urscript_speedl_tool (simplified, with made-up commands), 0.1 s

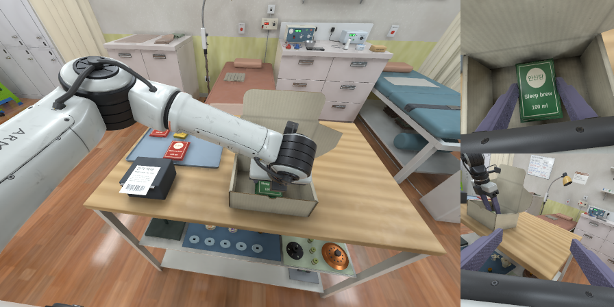R 495 318 30, -39 7 92, 91 -13 40, 128. L 121 417 327, 7 87 49, 99 0 -14, 72. Base. Head 11 43. Camera 1268, 0 68 73, 100 0 0

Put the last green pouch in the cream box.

right: speedl(in_tool([0.000, 0.000, 0.000, 0.00, 0.00, 0.00]), a=5)
right: rq_move(0)
left: speedl(in_tool([-0.002, -0.001, 0.006, 0.00, 0.00, 0.00]), a=5)
left: rq_move(80)
set_base([0.000, 0.000, 0.00])
set_head([0.00, 0.00])
